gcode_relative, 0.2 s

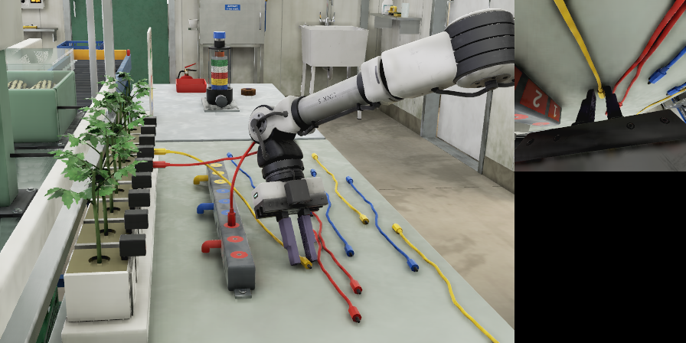R 760 -23 16, -1 58 -82, -100 -1 0, 18. Base. Camera 1168 811 432, -35 -89 -29, -93 36 2

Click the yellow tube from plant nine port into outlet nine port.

G91 G1 X0.0 Y0.0 Z0.0 A0.0 B0.0 C0.0 S0.0
